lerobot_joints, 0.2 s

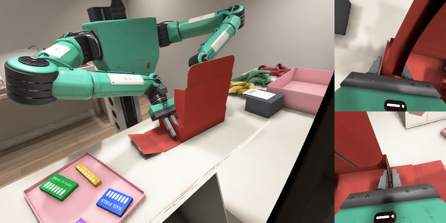R joints 87 32 -112 126 31 -86 111, 538 -113 816, 68 -7 -73, -10 -100 1, 13. L joints 101 33 -118 120 60 -63 94, 548 106 830, 41 -6 -91, -7 -100 4, 50. Torso joints 553. Base. Camera 940 -463 1184, -69 55 -46, 66 75 -9
{"right_j1.pos": 87.1, "right_j2.pos": 32.4, "right_j3.pos": -112.4, "right_j4.pos": 126.2, "right_j5.pos": 31.4, "right_j6.pos": -85.9, "right_j7.pos": 110.6, "right_grip.pos": 12, "left_j1.pos": 101.0, "left_j2.pos": 33.4, "left_j3.pos": -118.0, "left_j4.pos": 120.2, "left_j5.pos": 59.6, "left_j6.pos": -63.1, "left_j7.pos": 93.8, "left_grip.pos": 46, "t1.pos": 553.3, "forward.pos": 0.0, "left.pos": 0.0, "turn_left.pos": 0.0}

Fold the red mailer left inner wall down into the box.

{"right_j1.pos": 86.6, "right_j2.pos": 31.6, "right_j3.pos": -112.0, "right_j4.pos": 126.0, "right_j5.pos": 31.8, "right_j6.pos": -87.4, "right_j7.pos": 111.8, "right_grip.pos": 0, "left_j1.pos": 101.0, "left_j2.pos": 33.3, "left_j3.pos": -118.1, "left_j4.pos": 120.1, "left_j5.pos": 59.6, "left_j6.pos": -63.1, "left_j7.pos": 93.8, "left_grip.pos": 46, "t1.pos": 553.3, "forward.pos": 0.1, "left.pos": -0.1, "turn_left.pos": 0.0}
